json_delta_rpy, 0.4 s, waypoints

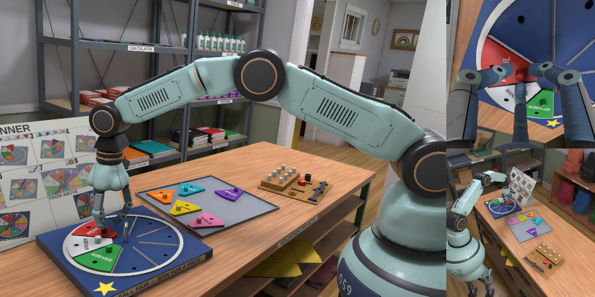R 609 -264 64, 2 0 -100, -60 80 -2, 25, tips 0 -21 146, 18 11 146, -18 10 146. Base. Camera 570 582 502, -26 -93 -27, -97 24 10

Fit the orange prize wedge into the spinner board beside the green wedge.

{"arm": {"position": {"x": -87.5, "y": -124.1, "z": 18.5}, "rotation": {"roll": 0.0, "pitch": 0.9, "yaw": -5.9}, "thumb": {"thumb_x": 0.0, "thumb_y": -0.8, "thumb_z": 0.1}, "index": {"index_x": 0.1, "index_y": 0.2, "index_z": 0.0}, "middle": {"middle_x": -0.1, "middle_y": 0.1, "middle_z": 0.0}}}
